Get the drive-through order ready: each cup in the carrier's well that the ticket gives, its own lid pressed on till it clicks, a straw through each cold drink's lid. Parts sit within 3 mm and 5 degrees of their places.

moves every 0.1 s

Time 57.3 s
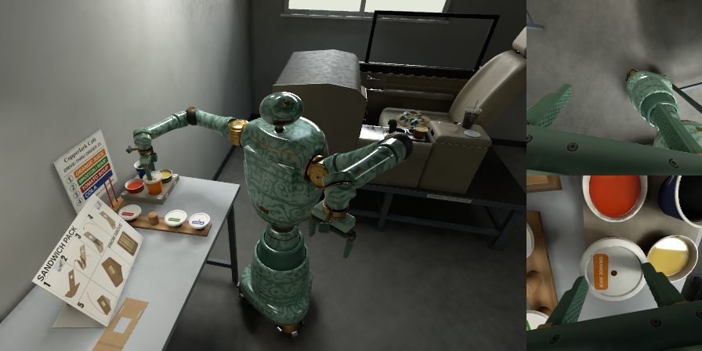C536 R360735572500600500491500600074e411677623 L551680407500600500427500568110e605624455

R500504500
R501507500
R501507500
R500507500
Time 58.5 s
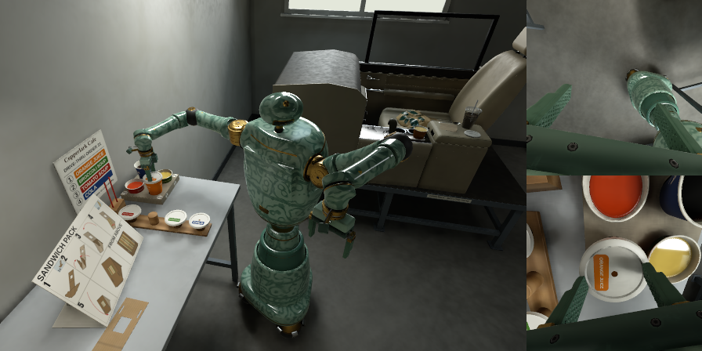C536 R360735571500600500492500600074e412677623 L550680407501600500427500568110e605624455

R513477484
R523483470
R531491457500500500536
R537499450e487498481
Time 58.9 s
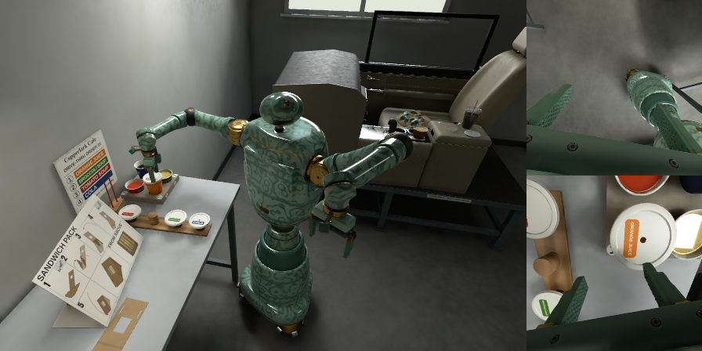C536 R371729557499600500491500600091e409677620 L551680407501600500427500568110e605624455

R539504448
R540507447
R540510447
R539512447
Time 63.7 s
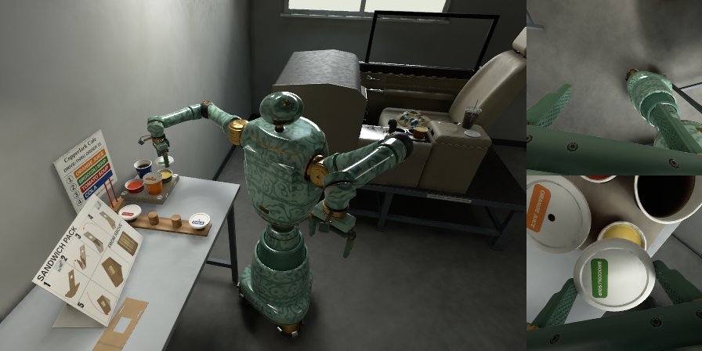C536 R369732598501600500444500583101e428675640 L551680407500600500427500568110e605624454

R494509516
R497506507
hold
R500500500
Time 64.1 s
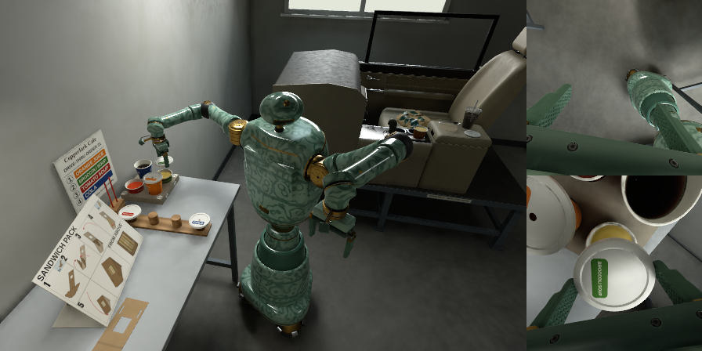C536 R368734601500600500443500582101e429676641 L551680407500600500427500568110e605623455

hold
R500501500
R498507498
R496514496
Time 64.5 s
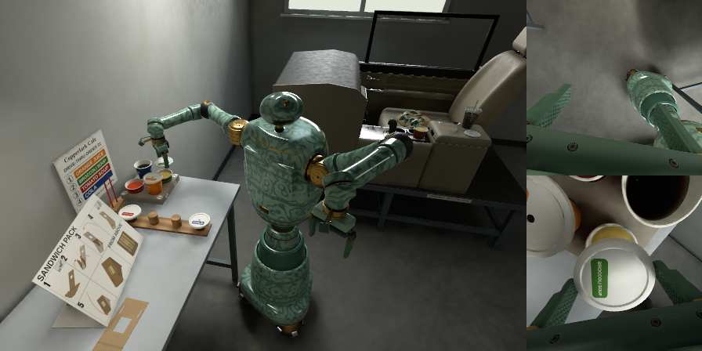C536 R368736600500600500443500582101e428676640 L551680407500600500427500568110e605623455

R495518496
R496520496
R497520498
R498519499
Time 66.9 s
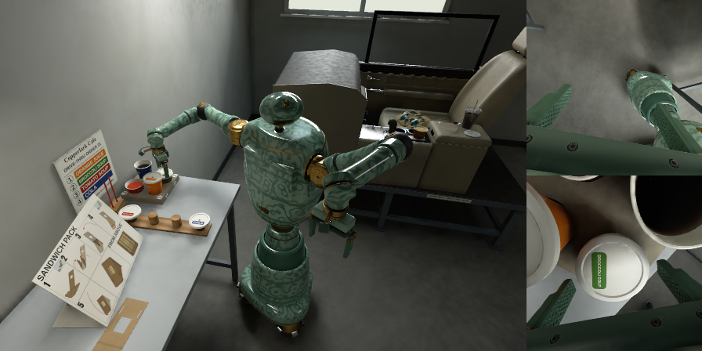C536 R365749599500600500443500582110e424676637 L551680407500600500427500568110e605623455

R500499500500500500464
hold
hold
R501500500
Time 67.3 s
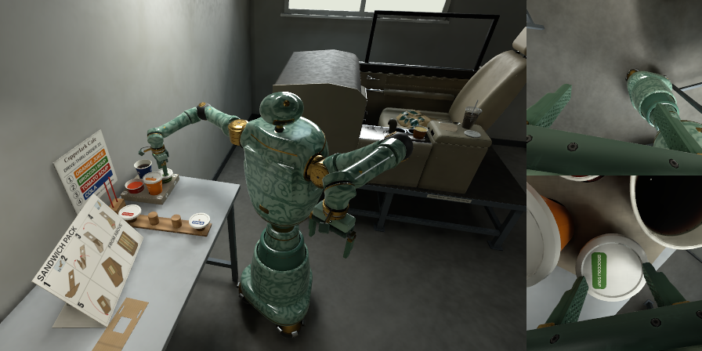C536 R365748599500600500443500582074e424676637 L551680407500600500427500568110e605623455

R501502500
R501505500
R500508500
R500508500
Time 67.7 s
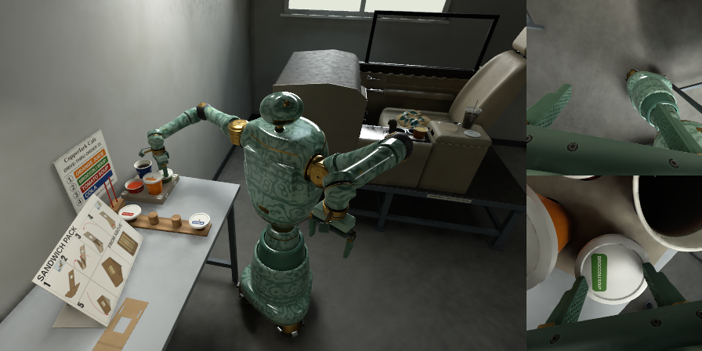C536 R365750599500600500443500582074e424677637 L551680407500600500427500568110e605623455

R500507501
R500510501
R500511501
R500511501
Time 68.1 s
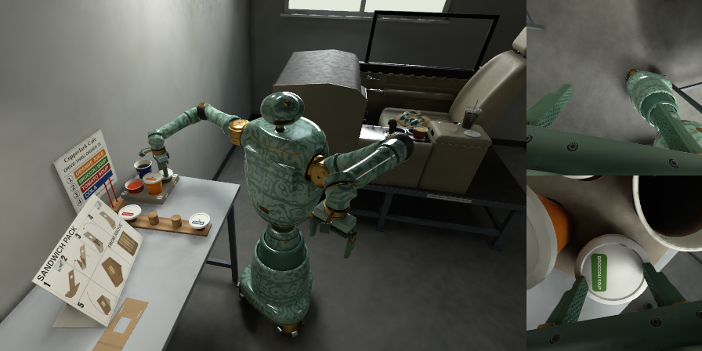C536 R365751599499600500443500582074e424676637 L551680407500600500427500568110e605623454

hold
hold
R500502501
R501494500e502503503
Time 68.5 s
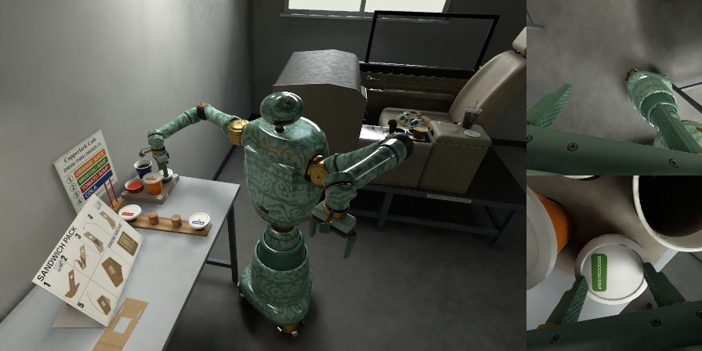C536 R365750599500600500443500582074e424677637 L551680407500600500427500568110e605624454

R507487496
R516483490500501500500
R529485480500502500500
R540490471500503500536
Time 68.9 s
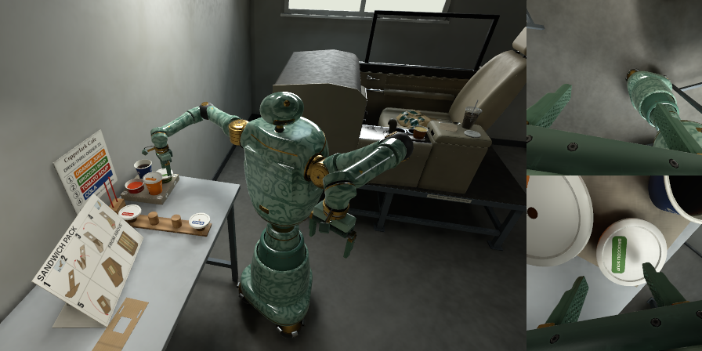C536 R374744593500600500444500583076e427677639 L551680407500600500427500568110e605623455

R548493465500504500500
R552496462500504500500e503503502
R553497459500504499500e495505496
R551498455499505499500e487504490
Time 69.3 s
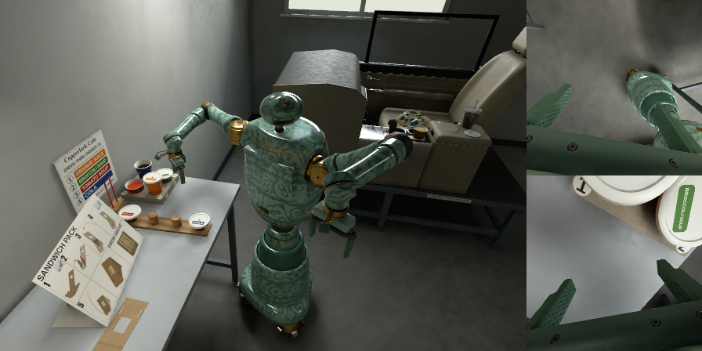C536 R395743576499600501450499586110e428677640 L551680407500600500427500568110e605624455

R546498450499505499500e476501480
R541498448499504499500e466501469
R539498444500504499500
R536499442500504499500
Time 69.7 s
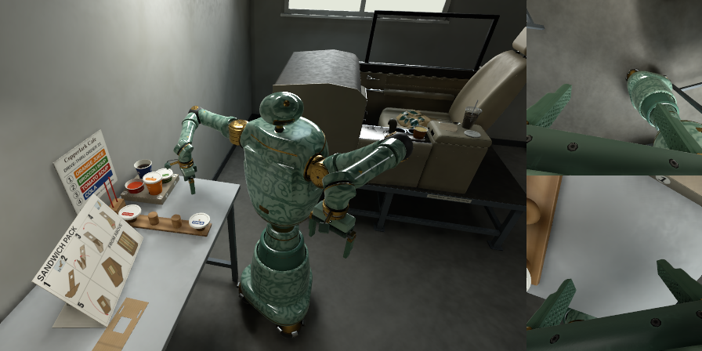C536 R412742554499600501455499590110e415678628 L551680407501600500427500568110e605624455

R532499441500504499500
R529498440499505499500e464498431
R527498440499504500500
R525498441499504500500
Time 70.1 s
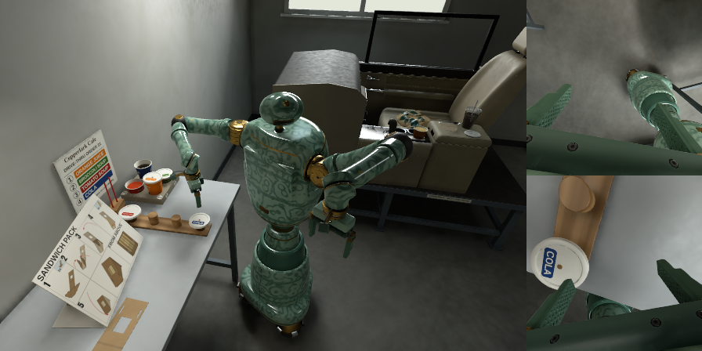C536 R424742529499600501461499592110e400677600 L551680407501600500427500568110e605624455

R521499447500504499500
R516499457499503499500
R511499468499502500500
R508500479
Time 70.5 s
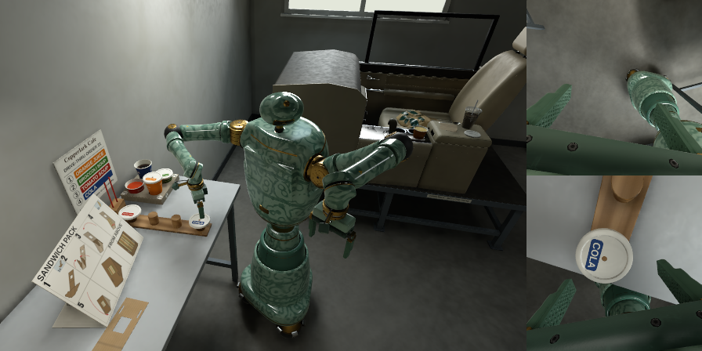C536 R430741513500600501465499594110e397679578 L551680407501600500427500568110e605624455

R504500489
hold
hold
hold
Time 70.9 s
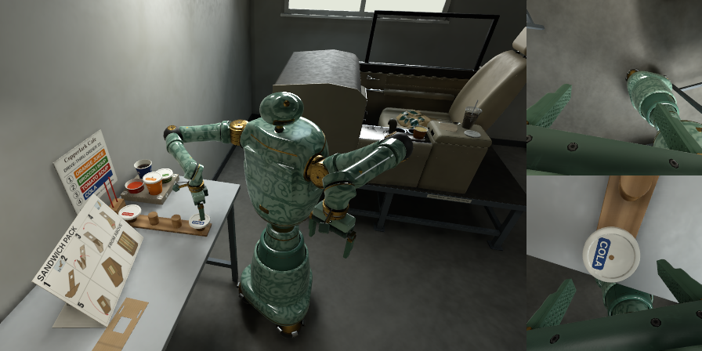C536 R431741511500600500465500594110e397679574 L551680407500600500427500568110e605624455

R497508499
R494518497
R495525497
R497528498499500500500
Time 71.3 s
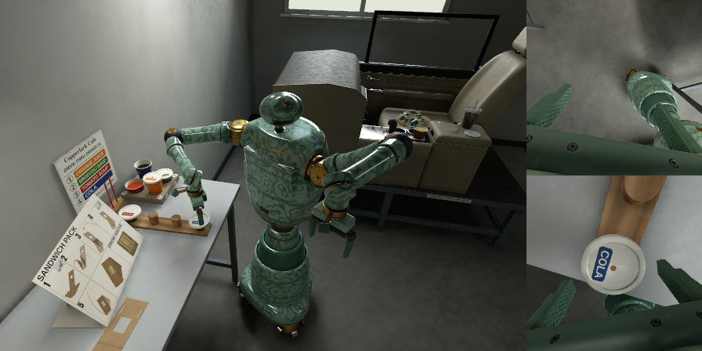C536 R429749510500600500465500594110e397682574 L551680407500600500427500568110e605624455

R499525500
R500518500
R501509500
R500503500500500500500
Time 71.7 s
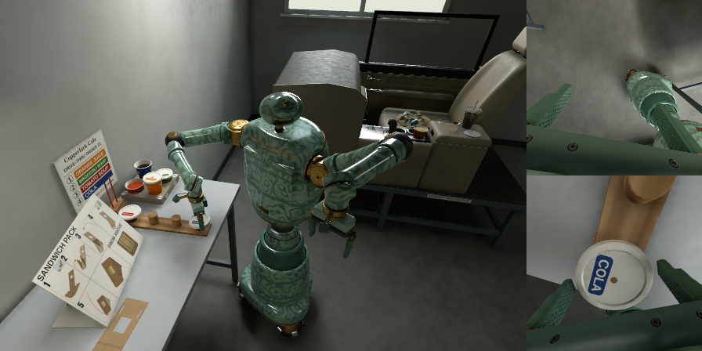C536 R428756510500600500465500594110e398687574 L551680407500600500427500568110e605624455

hold
hold
R501499501500500500483
hold
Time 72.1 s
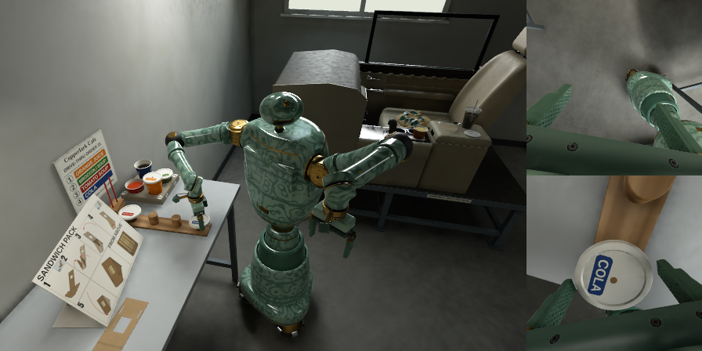C536 R429756510500600500465500594110e398687574 L551680407500600500427500568110e605624455

R500500500
hold
hold
hold
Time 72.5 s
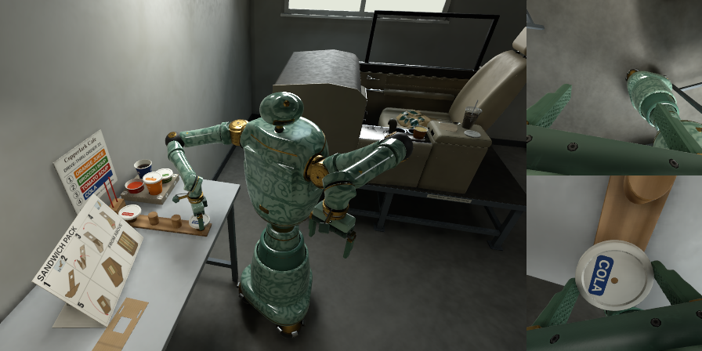C536 R428756510500600500465500594096e398687574 L551680407500600500427500568110e605624455

hold
hold
R500490501
R499479501
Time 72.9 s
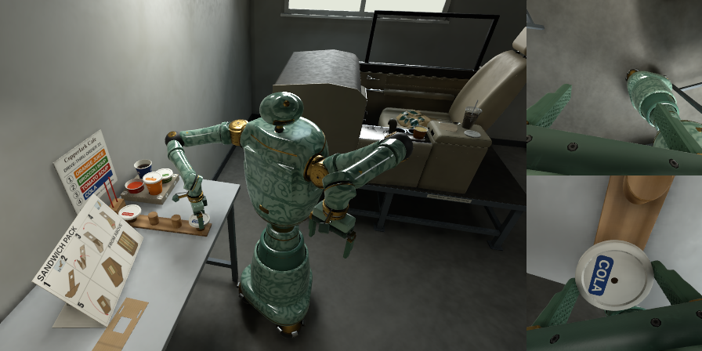C536 R428754510500600500465500594097e398686574 L551680407500600500427500568110e605624455

R495467505500499500500
R490460511500498500500
R481460522500495500500
R472465531501493500500
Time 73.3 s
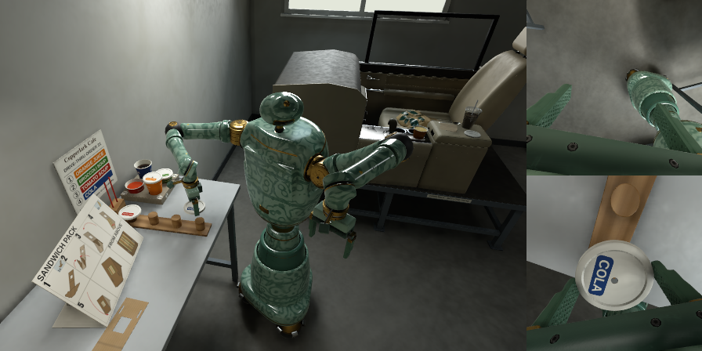C536 R422738516500600499460501592097e397678582 L551680407500600500427500568110e605624455

R466473538501491500500
R462480542501490500500
R459486545500490500500
R458491546500490500500
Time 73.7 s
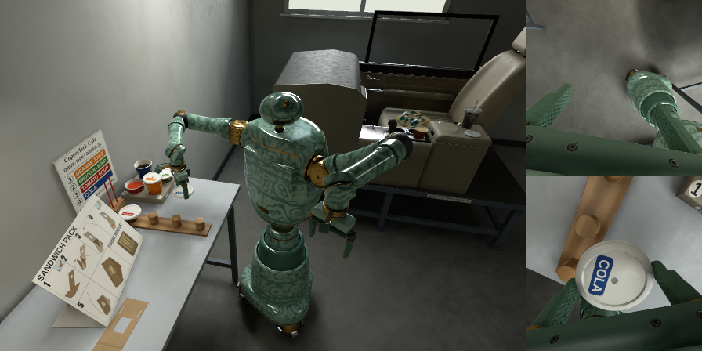C536 R406730534500600499448501585097e402673604 L551680407500600500427500568110e605624455

R457495547501490500500
R456497547501489501500
R456498548501489501500
R456499548501489501500
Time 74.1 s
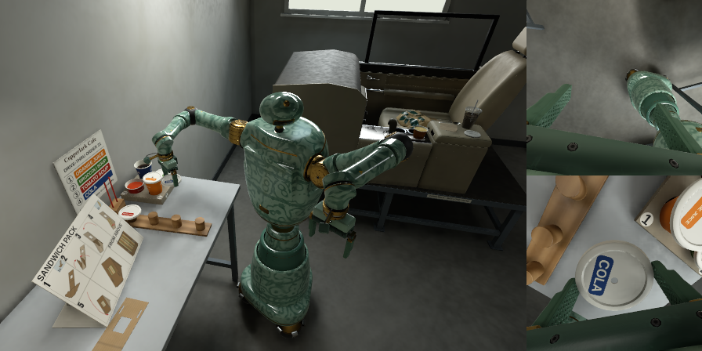C536 R389728554500600499435501576097e410675621 L551680407500600500427500568110e605624455

R455499549501489501500
R455500549501489500500
R455500548501489501500
R455499548501489501500
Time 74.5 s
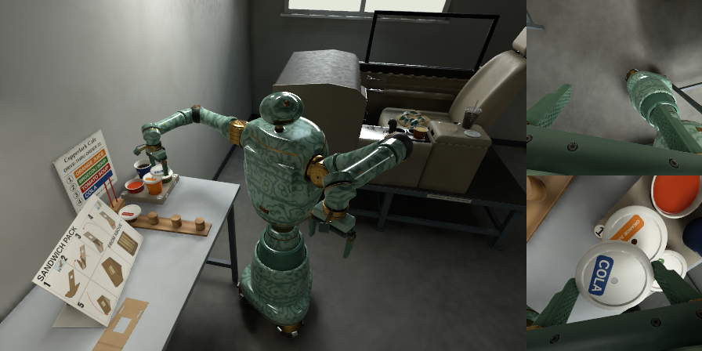C536 R370728574501600499423501564097e416677629 L551680407500600500427500568110e605624455

R455499549501489501500
R455499548501489501500
R456500547501490501500
R458499546501490501500
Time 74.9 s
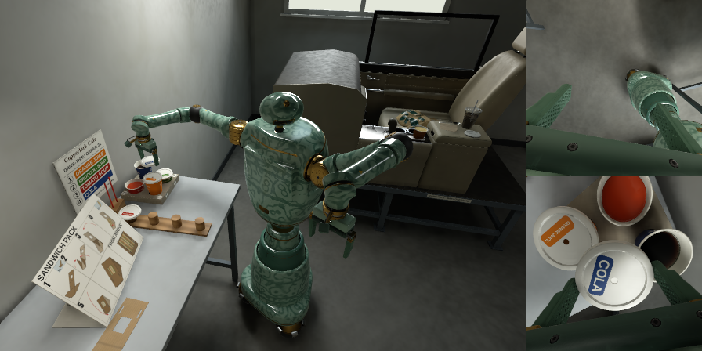C536 R354728591501600499415501553097e416676629 L551680407500600500427500568110e605624455

R464499540501491501500
R470499533501492501500
R478500524501495501500
R485500516501497501500
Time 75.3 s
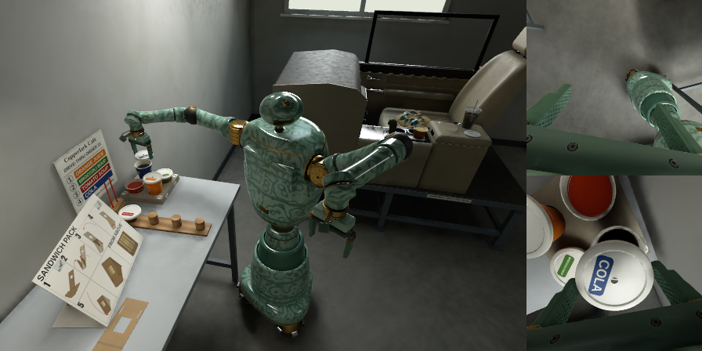C536 R341727606500600499410501544097e412676623 L551680407500600500427500568110e605624455

R492500508501498501500
hold
hold
hold
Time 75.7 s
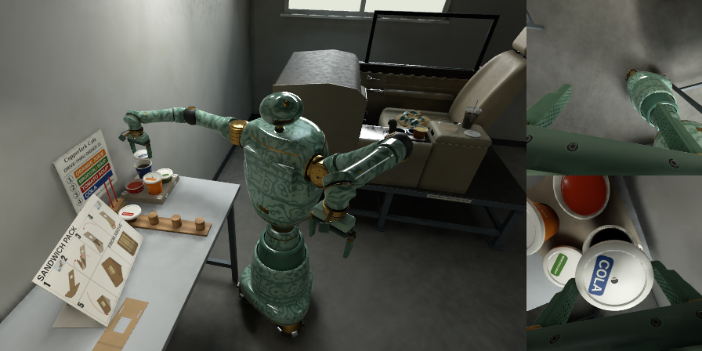C536 R340727607500600500409500542097e411676622 L551680407500600500427500568110e605624455

hold
hold
R500500500
hold
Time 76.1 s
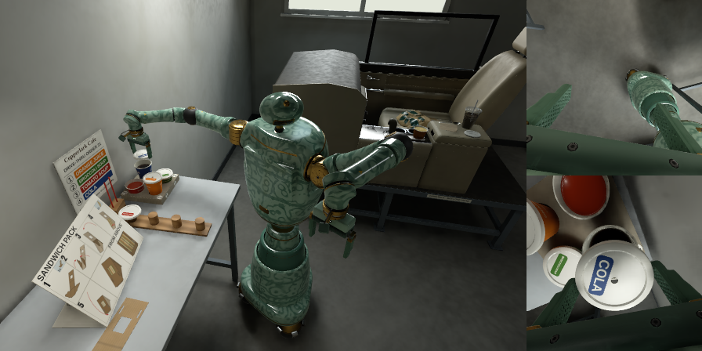C536 R340727607500600500409500542097e411676622 L551680407500600500427500568110e605624455

hold
R500506496 Le502503498
R499511493
R498515491
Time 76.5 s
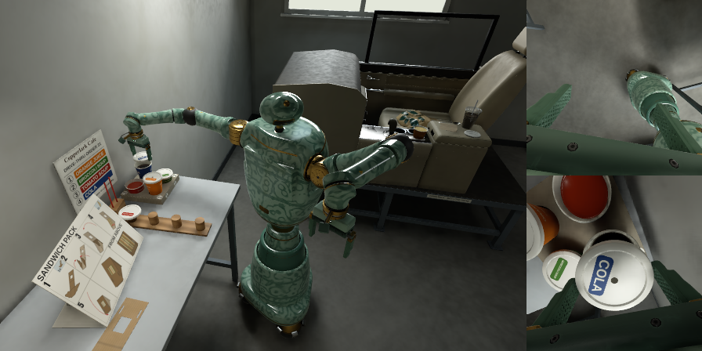C536 R339730606500600500409500542097e410676621 L551680407500600500427500568110e605624454

R498516492
R498516494
R499515497
R500513499
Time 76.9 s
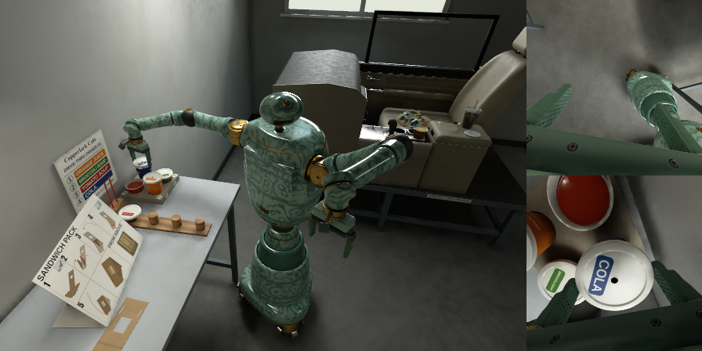C536 R338737603500600500409500542097e409677619 L551680407500600500427500568110e605624454

R500510500
R500506500
hold
hold
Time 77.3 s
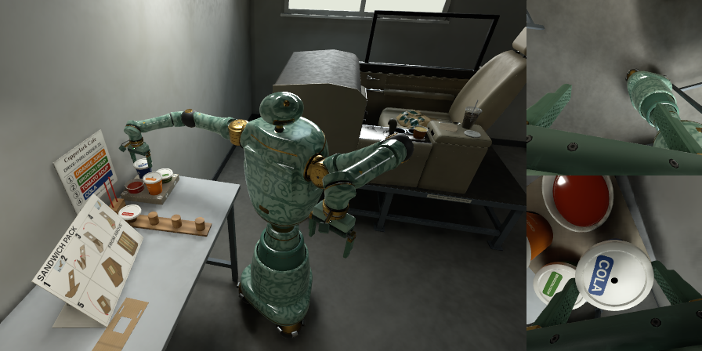C536 R338740603500600500409500542097e409678619 L551680407500600500427500568110e605624454

R501500500500500500514
hold
hold
hold
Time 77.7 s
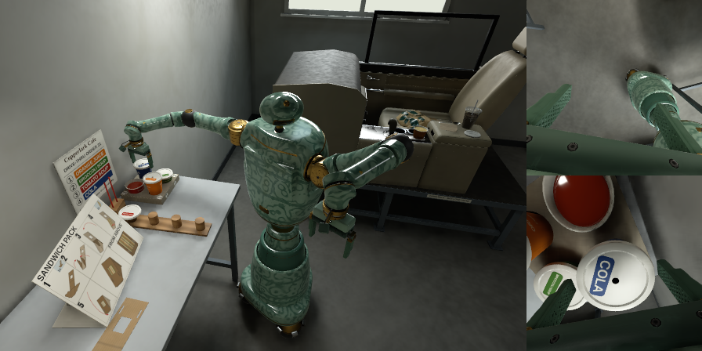C536 R339740603500600500409500542110e409678619 L551680407500600500427500568110e605624454

R500498500
R500491500
R500485500
R500487501
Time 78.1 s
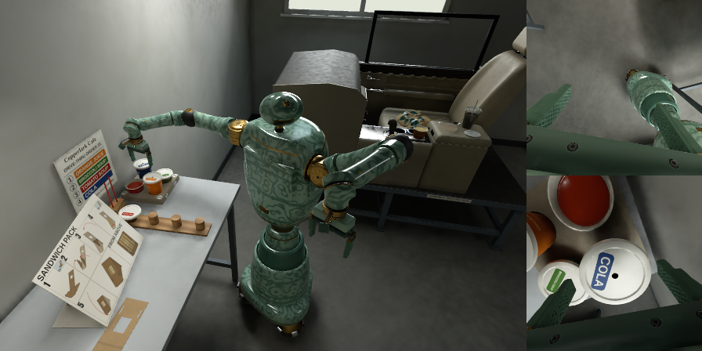C536 R338736603500600500409500542110e409677619 L551680407500600500427500568110e605624454

R500494502
hold
hold
R500499500500500500464
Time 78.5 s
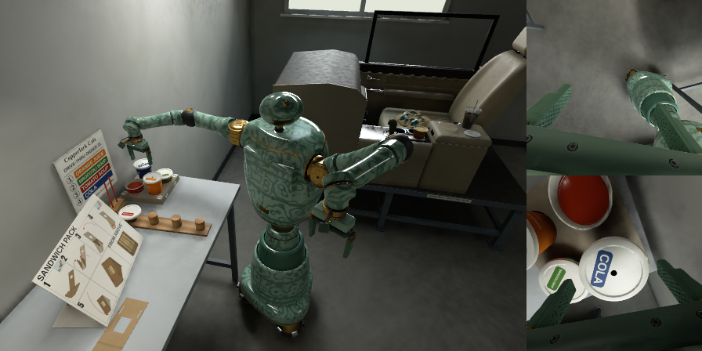C536 R338735603500600500409500542110e409677619 L551680407500600500427500568110e605624454

hold
hold
R501500500
R501501500
